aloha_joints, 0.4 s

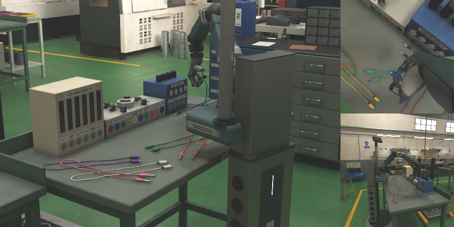R joints 27 39 82 78 -38, 466 -216 172, -79 -1 -61, 59 25 -77, 0, tips 19 36 105, 19 57 107, 6 45 63. Torso joints 665. Base. Camera -1358 1534 767, 73 -62 -28, -65 -76 0
[0.470, 0.676, 1.423, 1.361, -0.656, 0.00, 0.019, 0.036, 0.105, 0.019, 0.057, 0.107, 0.006, 0.045, 0.063, 0.665, 0.000, 0.000, 0.000]

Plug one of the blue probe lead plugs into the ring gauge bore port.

[0.409, 0.570, 1.562, 1.190, -0.064, 0.00, 0.022, 0.057, 0.092, 0.024, 0.036, 0.092, 0.006, 0.045, 0.063, 0.665, 0.000, 0.000, 0.000]
